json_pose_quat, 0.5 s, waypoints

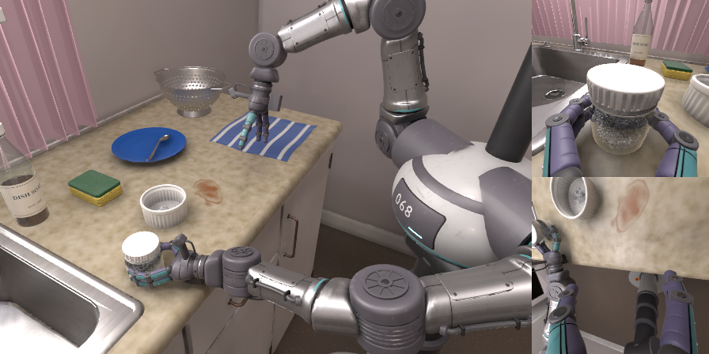R 314 -254 146, 22 22 -95, -62 -72 -31, 83, tips 0 -50 96, 8 49 97, -8 49 97. L 540 -104 24, 86 -50 -15, -50 -87 0, 53, tips 0 33 95, 8 -31 97, -8 -31 97. Camera 482 349 485, -26 -79 -56, -96 29 4
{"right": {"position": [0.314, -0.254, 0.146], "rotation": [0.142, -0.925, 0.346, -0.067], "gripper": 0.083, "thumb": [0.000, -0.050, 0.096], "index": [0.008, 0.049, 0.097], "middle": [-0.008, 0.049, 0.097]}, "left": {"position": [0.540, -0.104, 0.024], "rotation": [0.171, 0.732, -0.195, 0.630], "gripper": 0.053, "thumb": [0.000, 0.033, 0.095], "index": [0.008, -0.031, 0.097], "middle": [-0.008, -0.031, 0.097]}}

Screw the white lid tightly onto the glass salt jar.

{"left": {"position": [0.541, -0.104, 0.024], "gripper": 0.073, "thumb": [0.000, 0.044, 0.095], "index": [0.008, -0.042, 0.097], "middle": [-0.008, -0.042, 0.097]}}
